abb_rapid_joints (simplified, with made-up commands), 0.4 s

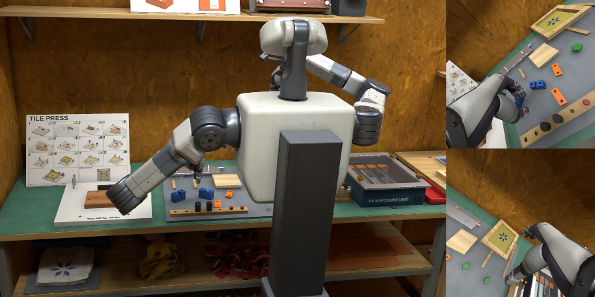R joints 91 33 -67 97 -119 94 -124, 612 -125 406, 0 0 -100, 100 0 0, 96, tips 15 -12 123, 21 106 124, 4 106 125, -13 107 122, -28 104 102. L joints 18 44 -33 129 24 -85 44, 464 199 135, 0 0 -100, -100 7 0, 21, tips 15 -29 125, 24 -65 125, 6 -65 126, -10 -40 66, -22 -39 59. Torso joints 821. Base. Camera -1131 400 869, 92 -17 -36, -17 -99 4
T_ROB_R: MoveAbsJ [90.9,33.3,-67.0,97.0,-119.2,94.5,-123.6], v10, fine, tool0;
T_ROB_R: g_MoveTo 96.0;
T_ROB_R: Set_thumb [14.9,-12.0,123.1];
T_ROB_R: Set_index [21.1,105.6,124.2];
T_ROB_R: Set_middle [3.9,106.3,125.3];
T_ROB_R: Set_ring [-12.5,106.7,121.6];
T_ROB_R: Set_little [-28.2,104.3,102.2];
T_ROB_L: MoveAbsJ [17.9,43.6,-32.6,129.3,23.6,-85.2,44.0], v10, fine, tool0;
T_ROB_L: g_MoveTo 21.5;
T_ROB_L: Set_thumb [15.0,-28.5,124.5];
T_ROB_L: Set_index [23.9,-64.9,125.4];
T_ROB_L: Set_middle [5.9,-65.1,125.7];
T_ROB_L: Set_ring [-10.0,-40.5,65.7];
T_ROB_L: Set_little [-21.5,-39.5,59.1];
Set_torso [820.8];
Set_base [0.0,0.0,0.0];

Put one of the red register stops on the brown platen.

T_ROB_R: MoveAbsJ [90.8,33.4,-67.0,97.1,-119.3,94.4,-123.6], v10, fine, tool0;
T_ROB_L: MoveAbsJ [18.1,38.0,-44.0,128.3,20.7,-78.7,35.8], v300, fine, tool0;
T_ROB_L: g_MoveTo 21.6;
T_ROB_L: Set_thumb [14.9,-29.2,124.6];
T_ROB_L: Set_index [23.9,-65.0,125.3];
T_ROB_L: Set_ring [-10.0,-40.6,65.3];
T_ROB_L: Set_little [-21.3,-39.5,59.1];
Set_base [0.0,-0.1,0.0];
